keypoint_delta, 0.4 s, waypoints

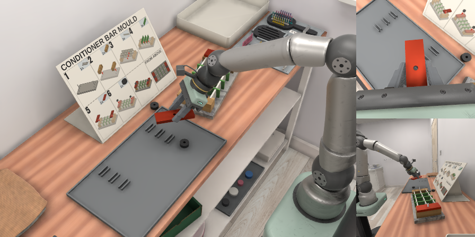R -12 927 906, -59 80 -14, -22 0 98, 39. Camera 1062, 0 72 69, 100 0 0

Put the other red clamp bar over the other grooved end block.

R547498566476500576525500556
